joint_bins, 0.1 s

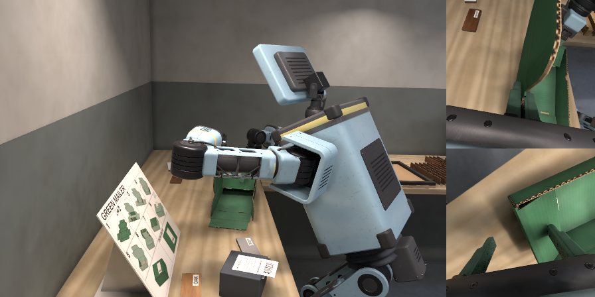R joints 100 42 -74 111 78 -82 48, 493 -134 62, 10 26 -96, -33 92 21, 90. L joints 131 57 -99 129 -95 45 12, 470 111 180, 34 -60 -73, -89 -46 -4, 3. Torso joints 377. Base. Camera -367 1242 631, 56 -79 -25, -81 -59 3

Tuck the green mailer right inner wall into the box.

126 127 129 127 128 130 125 160 128 128 128 128 128 128 128 1 128 128 128 128
